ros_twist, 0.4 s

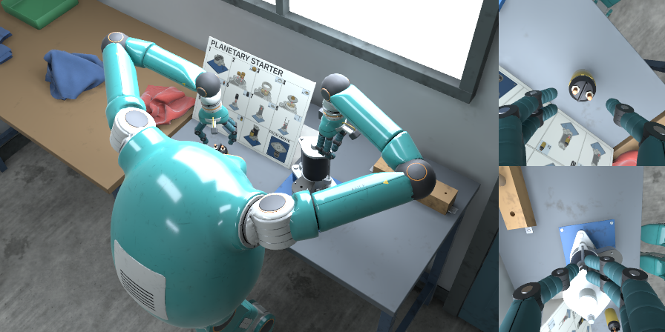R 393 -157 238, 0 0 -100, -100 8 0, 7, tips 0 -12 145, 12 12 147, -12 12 147. L 308 210 122, 1 0 -100, -65 76 0, 62, tips 0 40 146, 12 -39 147, -12 -39 147. Base. Camera -500 -706 1465, 45 44 -78, 63 -77 -8

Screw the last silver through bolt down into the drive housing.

right_twist: {linear: {x: 0.012, y: 0.005, z: -0.003}, angular: {x: 0.00, y: 0.01, z: 2.22}}
right_gripper: {position: 0.000}
right_thumb: {thumb_x: 0.000, thumb_y: 0.004, thumb_z: 0.000}
right_index: {index_x: 0.000, index_y: -0.008, index_z: 0.000}
right_middle: {middle_x: 0.000, middle_y: -0.001, middle_z: -0.001}
left_twist: {linear: {x: 0.000, y: 0.000, z: 0.000}, angular: {x: 0.00, y: 0.00, z: 0.00}}
left_gripper: {position: 0.063}
left_thumb: {thumb_x: 0.000, thumb_y: 0.000, thumb_z: 0.000}
left_index: {index_x: 0.000, index_y: 0.000, index_z: 0.000}
left_middle: {middle_x: 0.000, middle_y: 0.000, middle_z: 0.000}
cmd_vel: {linear: {x: 0.000, y: 0.000}, angular: {z: 0.000}}
